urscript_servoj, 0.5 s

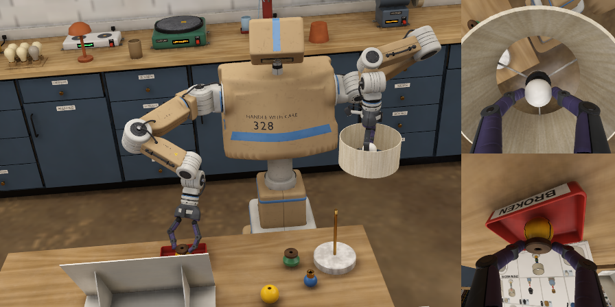R joints 89 52 -121 125 -65 -54 94, 384 -376 67, 52 -23 -83, 40 92 0, 43, tips 0 -30 146, 0 30 147. L joints 152 44 -115 135 -73 43 153, 265 274 332, 0 0 -100, -91 42 0, 40, tips 0 29 146, 0 -28 147. Torso joints 493. Base. Camera 1934 -184 1328, -86 0 -51, 4 100 -7
servoj([1.5536, 0.9078, -2.1148, 2.1874, -1.1377, -0.9418, 1.6445]) # right
rq_move(167) # right
set_thumb([0.000, -0.030, 0.146]) # right
set_index([0.000, 0.030, 0.147]) # right
servoj([2.6537, 0.7614, -1.9986, 2.3537, -1.2827, 0.7578, 2.6788]) # left
rq_move(173) # left
set_thumb([0.000, 0.029, 0.146]) # left
set_index([0.000, -0.028, 0.147]) # left
set_torso([0.493])
set_base([0.000, 0.000, 0.0000])

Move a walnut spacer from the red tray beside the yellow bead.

servoj([1.5959, 0.8943, -2.1023, 2.2206, -1.2232, -0.9071, 1.7258]) # right
rq_move(203) # right
set_thumb([0.000, -0.019, 0.144]) # right
set_index([0.000, 0.016, 0.143]) # right
servoj([2.6553, 0.7613, -1.9980, 2.3528, -1.2837, 0.7599, 2.6779]) # left
rq_move(204) # left
set_thumb([0.000, 0.011, 0.141]) # left
set_index([0.000, -0.002, 0.138]) # left
set_base([0.000, 0.000, 0.0001])
